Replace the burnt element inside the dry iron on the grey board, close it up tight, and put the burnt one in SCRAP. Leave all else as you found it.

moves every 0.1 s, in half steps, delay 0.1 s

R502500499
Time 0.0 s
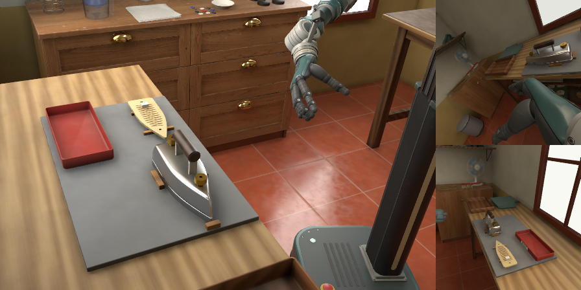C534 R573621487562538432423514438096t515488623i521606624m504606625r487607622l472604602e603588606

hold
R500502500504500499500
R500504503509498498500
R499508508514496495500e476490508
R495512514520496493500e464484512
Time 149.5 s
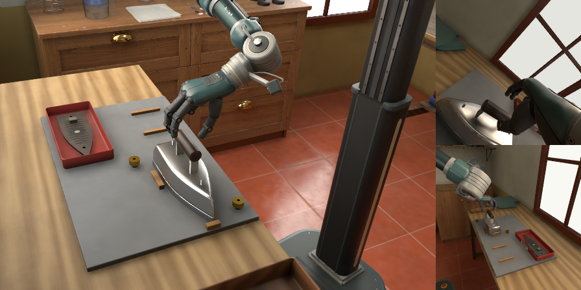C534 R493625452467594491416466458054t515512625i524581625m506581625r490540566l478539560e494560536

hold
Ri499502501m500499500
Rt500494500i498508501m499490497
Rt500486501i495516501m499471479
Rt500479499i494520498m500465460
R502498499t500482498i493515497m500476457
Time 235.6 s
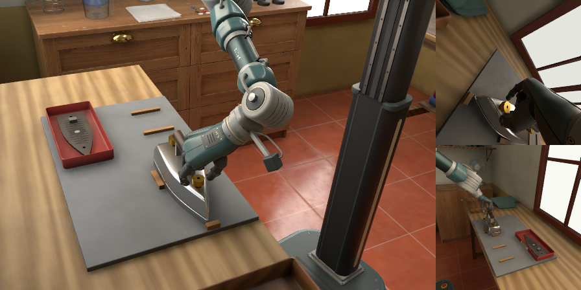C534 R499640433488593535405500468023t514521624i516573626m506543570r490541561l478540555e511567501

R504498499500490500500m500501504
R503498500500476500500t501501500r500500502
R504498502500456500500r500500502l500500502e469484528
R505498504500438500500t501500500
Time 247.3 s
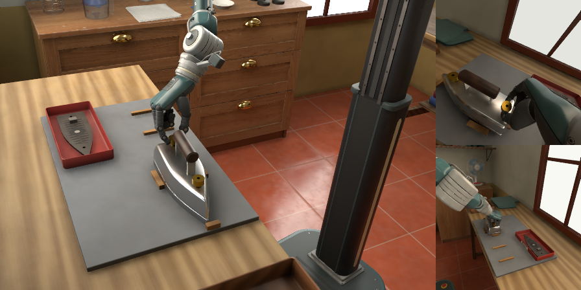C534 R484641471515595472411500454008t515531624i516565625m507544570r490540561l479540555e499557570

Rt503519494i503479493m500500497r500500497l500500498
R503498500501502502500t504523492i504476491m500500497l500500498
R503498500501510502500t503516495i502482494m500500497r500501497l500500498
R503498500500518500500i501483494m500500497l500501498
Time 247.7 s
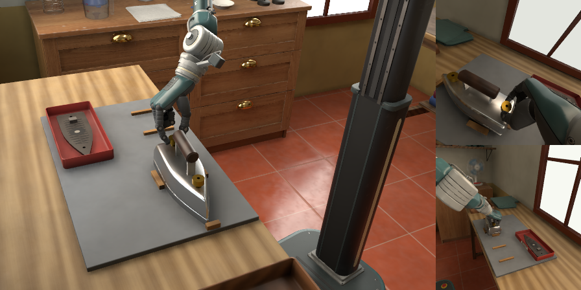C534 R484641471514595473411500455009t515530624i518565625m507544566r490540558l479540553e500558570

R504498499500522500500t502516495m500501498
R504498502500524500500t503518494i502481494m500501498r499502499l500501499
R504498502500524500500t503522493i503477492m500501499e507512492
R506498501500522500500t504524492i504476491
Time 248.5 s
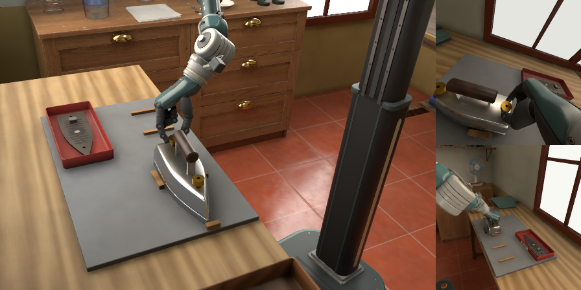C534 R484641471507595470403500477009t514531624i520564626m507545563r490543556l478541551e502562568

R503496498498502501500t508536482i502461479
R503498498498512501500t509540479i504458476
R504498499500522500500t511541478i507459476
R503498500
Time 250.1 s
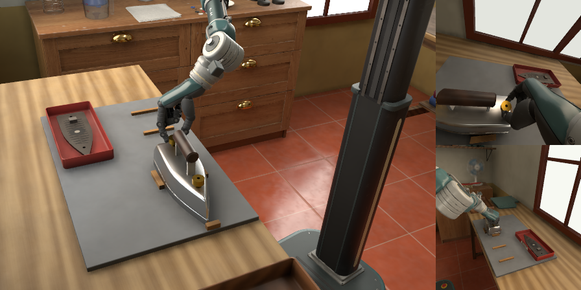C534 R484641471501595469400500497008t513532623i516564625m507545563r490543556l478541551e505567565

R503498498500518500500t512541478
R502498499
hold
hold
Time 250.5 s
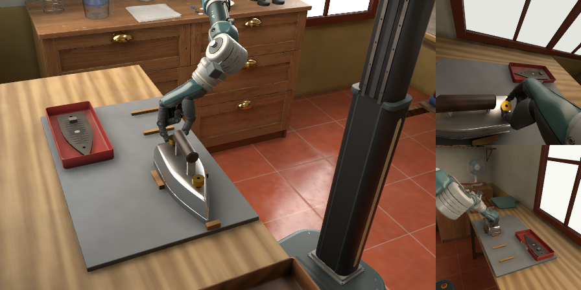C534 R484641471498595469400500507008t513532624i516564625m507545563r490543556l478541551e505569563

hold
R502498499500510500500t512539479i508461479
R502498499500516500500t512536482i507464482
R503498498500520500500t512534483i507466483
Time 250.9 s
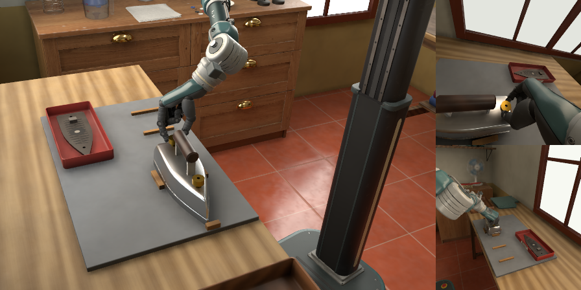C534 R484641471497595469401500511008t514532624i516564625m507545563r490543556l478541551e506570561

R504498499500520500500t510533485i506468485
Rt509532485i506469486
Rt508531486i506470486
Ri506470487
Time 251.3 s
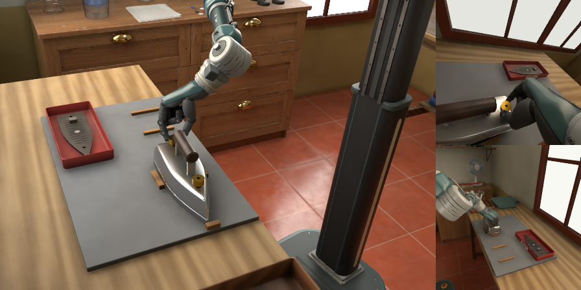C534 R484641471493595470402500521008t517531624i515564625m507545563r490543556l478541551e507572560

Rt508530487i506471487
Rt506523492i504478492
Rt502508498i501492498
Rt500499500i500501500
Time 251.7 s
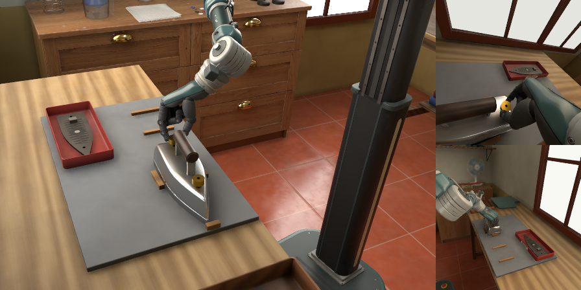C534 R484641471493595470402500521009t517530624i515564625m507545563r490543556l478541551e507572560

Ri500501500
Rt501499500i500501500
R503500500t501498500i500501500
Rt500494500i500504500m500500502r500499501l500499501
Rt499495500i500505500m500499506r500499504l501498503
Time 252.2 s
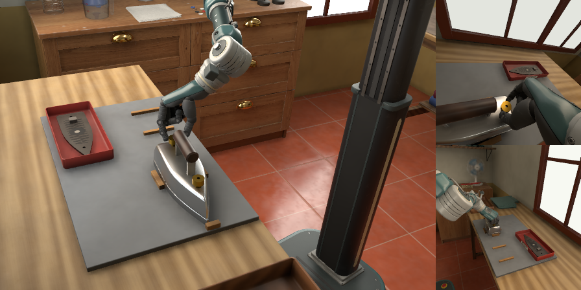C534 R484640471494595470402500521015t517527624i515568626m507545563r490542556l478541551e507572560

Ri500503500m500498507l501498505
Rt499500500i500499500m500499507r500499507l500499503
Rt499500500m500500505l500500502
Rm500500502r500499505l500500502
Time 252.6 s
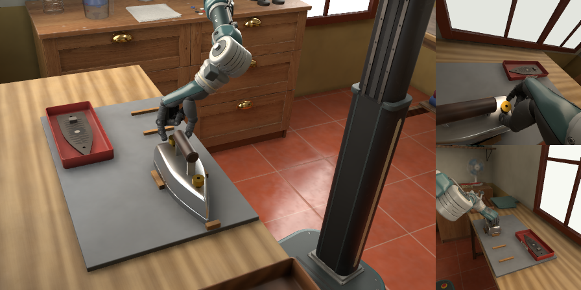C534 R484641471494595470402500521018t516524624i515570626m507543572r490541564l478539556e507572560

Rt499497500i500502500m500500502r500500502
R501498502501488502500i500503500r500500501l500500502
R500498500501470502500m499501502
R497496500500446500500l500500502e475454541
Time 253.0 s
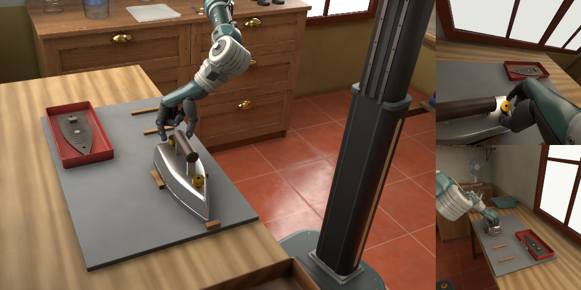C534 R484641471496595470401500512021t515521624i515572626m506543574r490540566l478539558e506570562

R497498500499424498500m500500501
R497498500498414501500l501500501
R499498498498414501500e465434530
R500496497500432500500
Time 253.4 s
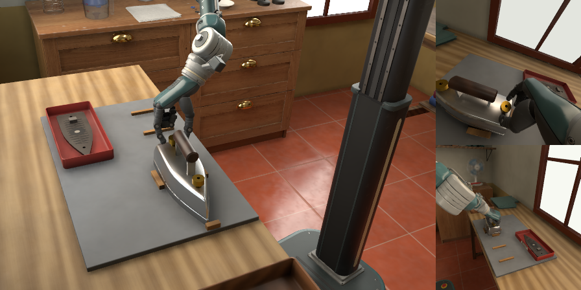C534 R484641471513595472410500457022t515521624i515572626m506543575r490540566l479539559e500558570

R500496497500456500500
R503498498499478498500
R503498500
R503500500500498500500
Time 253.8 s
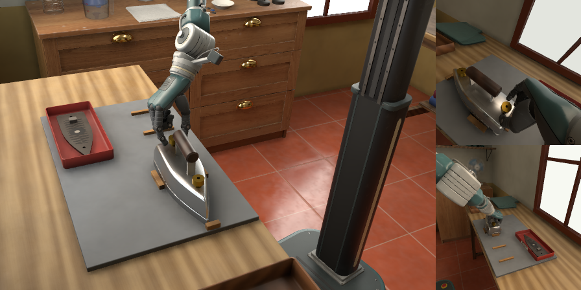C534 R484640471519595475421500439022t515521624i515572626m506543575r490540566l479539559e497553570

R503500500
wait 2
R503500500500502500500
R504500502500504500500t500503500i500496500
Rt500508500i500491500
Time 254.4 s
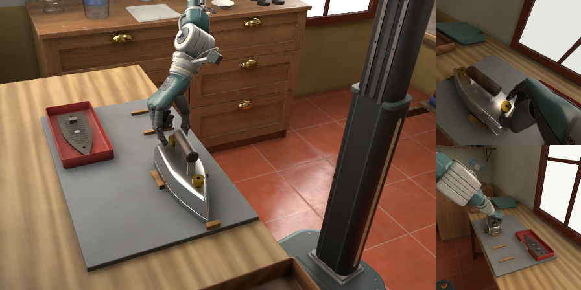C534 R484640471519595475420500440022t515521624i515572626m506543575r490540566l479539559e497553570

R503500500t500512500i500487500
Rt500511500i500491500
Rt500501499i500494498
Rt501514495i503481493m500500497r500500498l500500499
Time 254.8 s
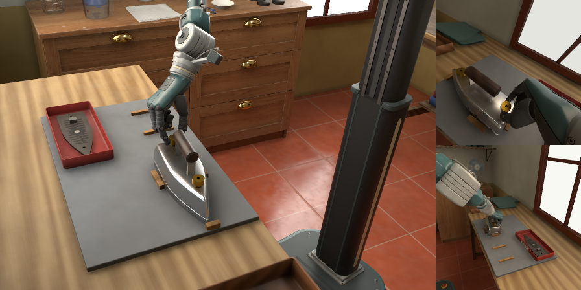C534 R484640471518595475420500440010t515530625i515566627m506543575r490540566l479539559e497554570

Rt503528488i506468485r500500497l500500497
Rt504534484i507463481m500500497
Rm500500497r500500497l501500497
Rt504535483i507462480m500500497r500500497
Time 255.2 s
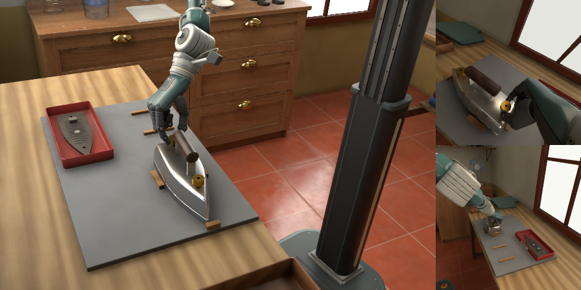C534 R484641471518595475420500441008t516532624i516564626m507544571r490540562l479539556e497554570

Rm500500497l501501498
Rm500500497r500500497l500500498
R504498499500502500500
R504498499500510500500m500500497r500501497l500500498
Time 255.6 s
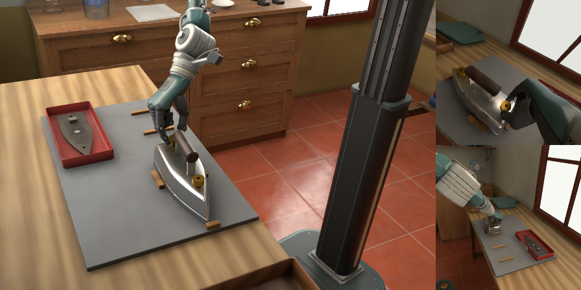C534 R484641471518595475419500441007t516532624i515564626m507544567r490540559l479540554e497554570

R506498501500516500500
R506498501500520500500t504534484m500500497
R506498501500522500500m500501498r499501499l500501499
R504498502500524500500
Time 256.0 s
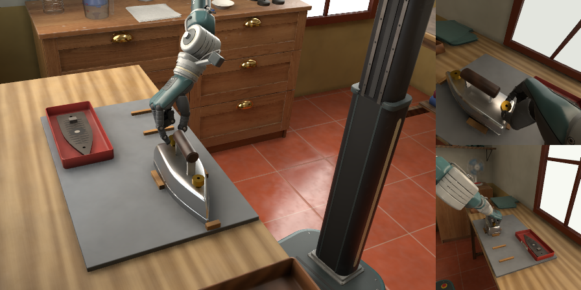C534 R484641471515595473413500450007t513532623i516564626m507544564r490541557l479540552e499556570

R504498502500522500500
R504498502501514502500t508534484m500501499r500501499l500501499
R503498500501506502500
hold
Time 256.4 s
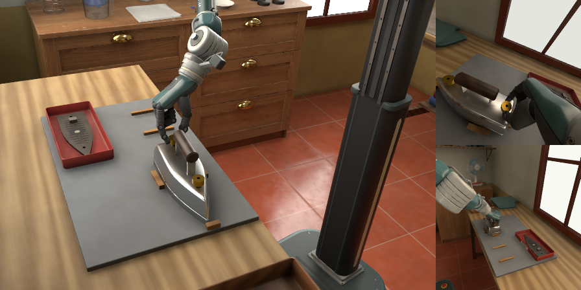C534 R484641471512595471408500461007t511533623i516564626m507545563r490542556l478541551e501559570

hold
R502498503500512500500t511538480i508458476
R502498503500522500500i508457475
R504498502500518500500t512539479e504508495
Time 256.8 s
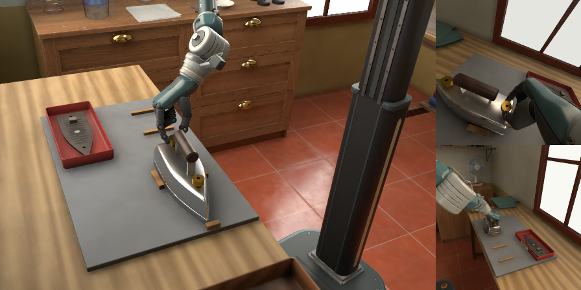C534 R484641471510595470405500468007t511533623i516564626m507545563r490542556l478542551e502561569

hold
hold
hold
R501498502501514502500t514541477i510453471
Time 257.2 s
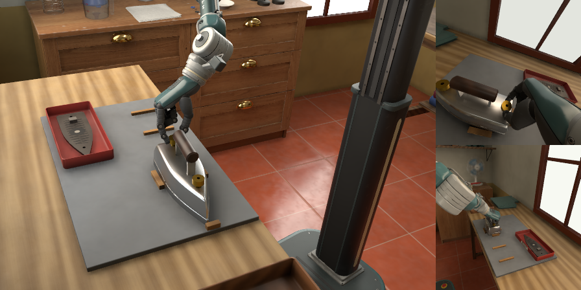C534 R484641471509595470404500471007t511533623i516565626m507545563r490542556l478542551e502561569

R501498502501522502500t513541476i510453470
R501498502500518500500
R501498502t513542475
hold
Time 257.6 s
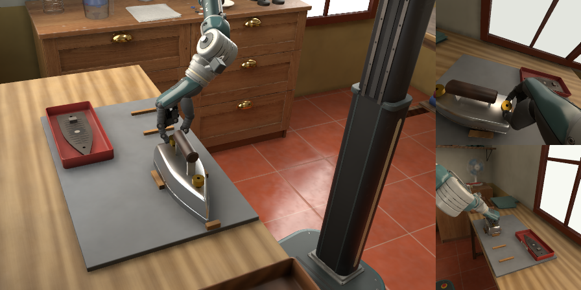C534 R485641471506595469402500481007t512534623i516565625m507545563r490542556l478542551e503564568

R500498503501502502500
hold
Rt515541476
hold
R500498503500512500500
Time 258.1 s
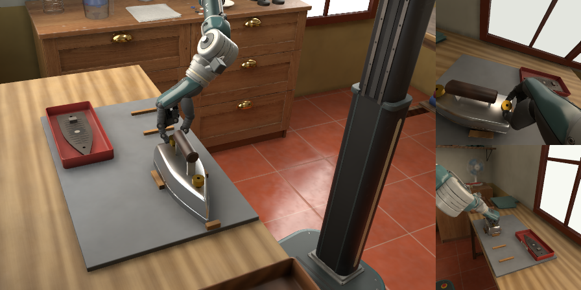C534 R485641471506595469402500481007t512534623i516566625m507545563r490542556l478542551e503564568

R501498502500522500500
R502498499501520502500
hold
R500498500500502500500
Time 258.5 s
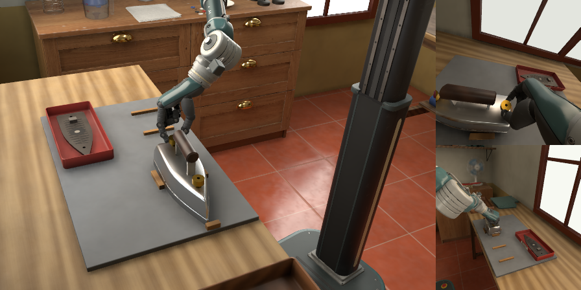C534 R484641471502595469400500492007t515533623i516565625m507545563r490542556l478542551e505566566

hold
hold
R502498499500512500500t510540477i510456475
R502496499500524500500t510536481i509459479e504512485
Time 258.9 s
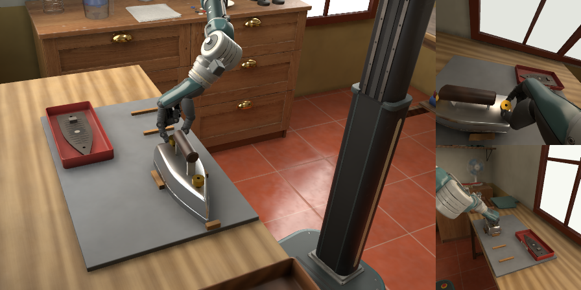C534 R484641471502595469400500492007t516533623i515565625m507545563r490542556l478542551e505567566

R502498499500530500500t510533483i508462481
R502498499500528500500t510532485i508464483
R503498500500528500500t510531486i507466485
R504498499500528500500t510531486
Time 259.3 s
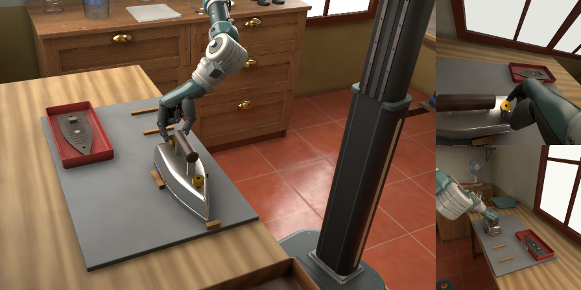C534 R484641471497595469401500511008t515531624i515563625m507545562r490542556l478542551e507571562

R504498499500518500500t510531486i506469486
Rt510530487
Ri506470486
R503498498500502500500
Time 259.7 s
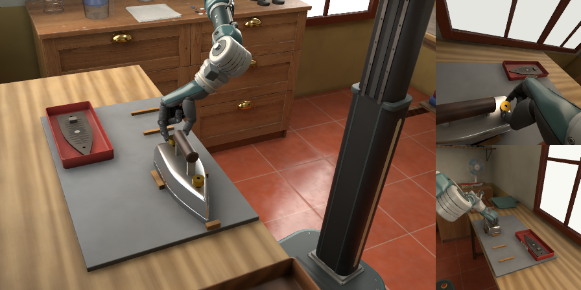C534 R484641471493595469402500521009t515531624i516563625m507545562r490542556l478542551e508572560

hold
hold
Rt510529488i506470487
hold
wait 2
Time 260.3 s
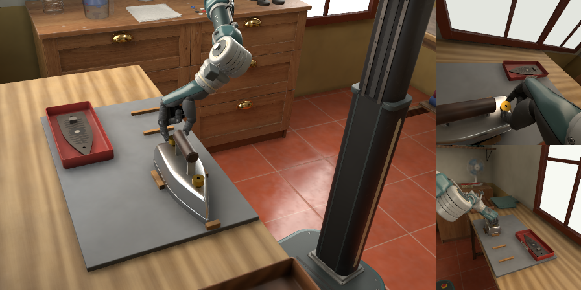C534 R484641471493595469402500521009t515531624i515563625m507545562r490542556l478542551e508572560

hold
Rt505515495i502484495
Rt499500500i500499500
Rt500499500i500501500
Rt501498500i500501500
Rt501498500i500501500
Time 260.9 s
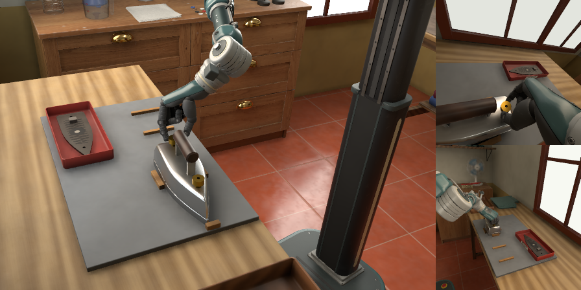C534 R484640471493595469402500521012t515529624i515566626m507545562r490542556l478542551e508572560

Rt501497500i500502500
Rt500496500i500504499m500499504r500500503l500499503
Rm500499506r500499504
Ri500501500m500500506r500497504l501498506
Rm499500506r500499505
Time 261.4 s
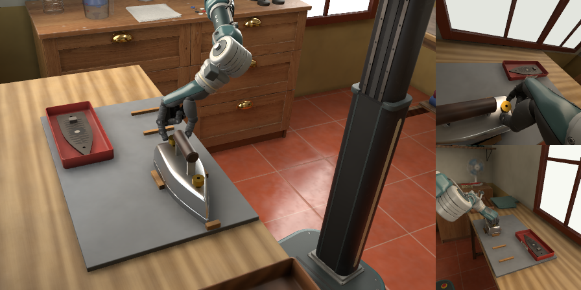C534 R484641471493595469402500522018t515525624i515570625m507544567r490542559l478541554e508572560

Rm499500502r500499505l500500503
Rt500500501m500500502r500500504l500500502
R503498500501494502500t500497501i500502500m500500502l500500502
R503498500501484502500r500500502
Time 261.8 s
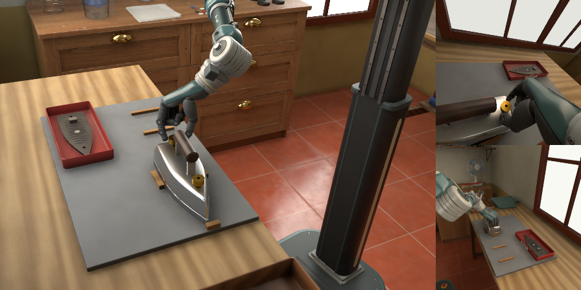C534 R484641471493595469402500522018t515524624i515570626m506544570r490540564l478540558e508572560

R500498500500466500500i500502500m500500502r500500501
R498498501500446500500m500500502e473454537
R498498501500432500500
R497498500500428500500
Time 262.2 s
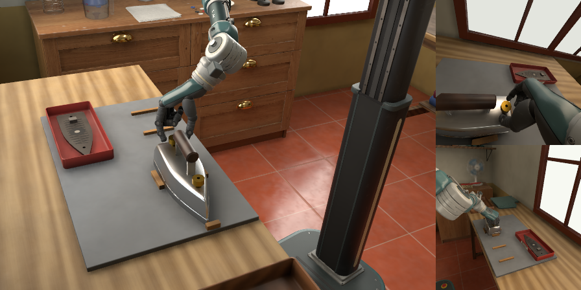C534 R484640471502595469400500493022t515522625i515572626m506544573r490540566l478539559e503565567

R499498498500438500500
R502498499500454500500
R503498498500472500500
hold
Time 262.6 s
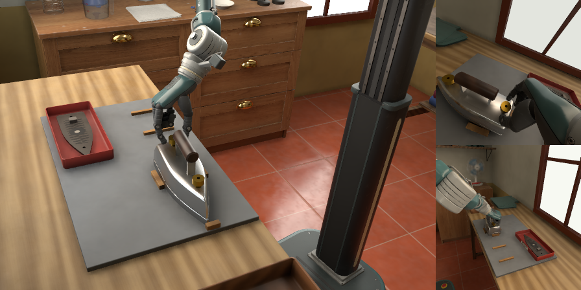C534 R484640471514595473411500455022t515522625i515572626m506544574r490540566l478539559e500558570

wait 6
R503500500
hold
R503500500
hold
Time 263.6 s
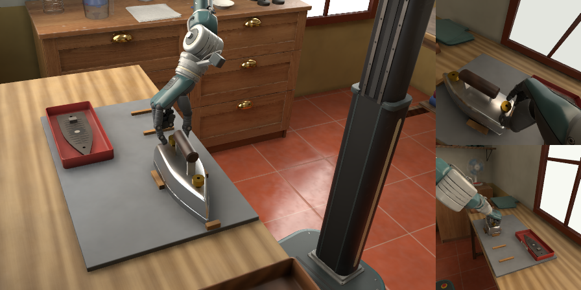C534 R484640471514595473412500453022t515522625i515572626m506544574r490540566l478539559e500558570

hold
R503500500
Rt500504500i500496500
Rt500510500i500490500
Rt500513500i500487500
Rt500505499i500495499
Rt502513495i503485494m500500498r500500498l501500499
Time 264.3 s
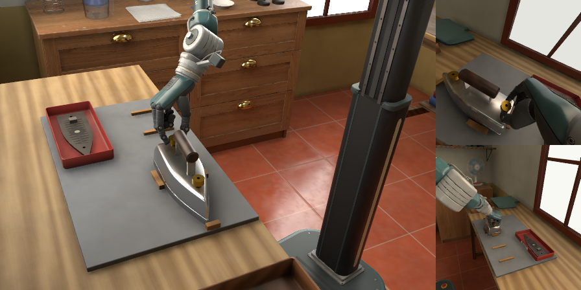C534 R484641471514595473412500453010t515530625i515566627m506544574r490540566l478539559e500558570

Rt503526488i505472487m500500497r500500497l501500497
Rt505535483i507464482m500500497r500500497
Rm500500497r500500497l501500498
Rt503533484m500500497r500500497l500500498
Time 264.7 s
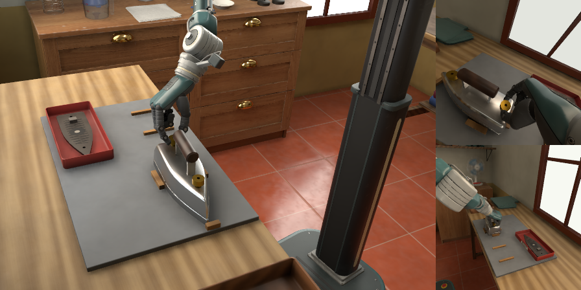C534 R484641471514595473412500453007t516532623i519564625m506544571r490540563l479540557e500558570

Rt505533484m500500497r500500497l500500498
Rt507533484m500500497r500500497l500500498
R504498502500508500500m500500497r500501497l500501498
R504498502500518500500e503508498
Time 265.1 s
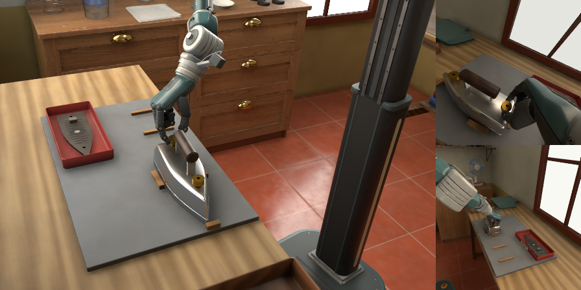C534 R484641471514595473412500453007t514532623i516564625m506544567r490540559l479540554e500558570

R504498502500524500500m500500497r500501498l500501498
R504498502500524500500
R504498502500524500500
R502498503500522500500t510533484m500501499r499501499l500501499
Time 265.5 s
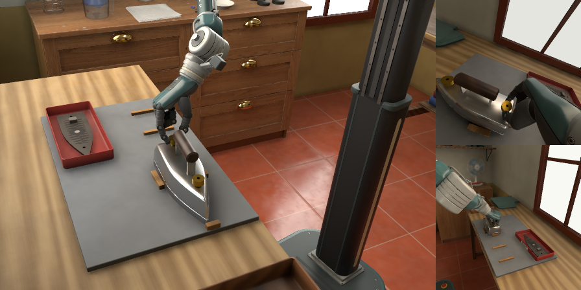C534 R484641471510595471406500467007t511533623i516565625m506544564r490541557l478541552e502561569

R502498503500516500500
hold
Rt513532485r500502499
R501498504501502502500
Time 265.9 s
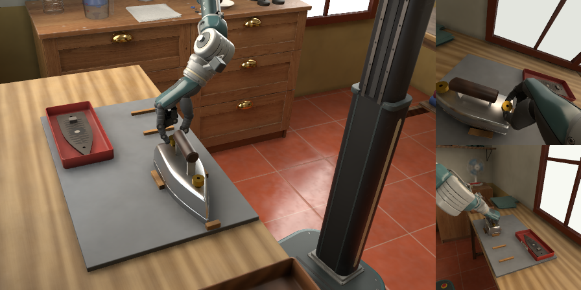C534 R484641471508595470403500474007t510533623i516565625m506545563r490543556l478542551e502563569

Rt514532484
R501498504501504502500t514536481i507463480
R502498503500514500500t514538480i507461478
R502498503500522500500t515538479i508460478
R502498503501520502500
R501498504501510502500
